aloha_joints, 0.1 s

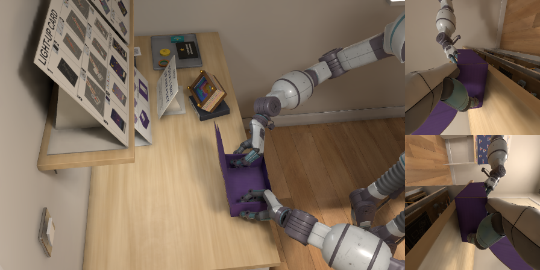R joints 35 43 -35 108 76 -28 -95, 683 -113 840, 80 20 -56, -14 98 16, 6, tips 21 45 152, 30 72 153, 6 72 153. L joints 43 48 -45 105 88 -29 -105, 689 117 838, 77 -26 -58, 25 96 -9, 9, tips 23 -47 154, 30 -77 153, 6 -75 153. Torso joints 502. Base. Camera 945 945 2063, -9 -70 -71, -99 12 1
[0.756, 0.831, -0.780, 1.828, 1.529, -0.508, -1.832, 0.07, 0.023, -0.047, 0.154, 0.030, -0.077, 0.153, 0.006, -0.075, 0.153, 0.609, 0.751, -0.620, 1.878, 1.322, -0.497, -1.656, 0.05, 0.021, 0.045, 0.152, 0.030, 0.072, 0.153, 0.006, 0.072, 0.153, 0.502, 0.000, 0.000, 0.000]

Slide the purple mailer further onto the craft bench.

[0.710, 0.795, -0.748, 1.787, 1.664, -0.489, -1.988, 0.00, 0.022, -0.058, 0.150, 0.030, -0.076, 0.153, 0.006, -0.076, 0.154, 0.613, 0.742, -0.629, 1.846, 1.362, -0.477, -1.724, 0.00, 0.019, 0.051, 0.150, 0.030, 0.069, 0.153, 0.006, 0.069, 0.152, 0.501, 0.000, 0.000, 0.000]
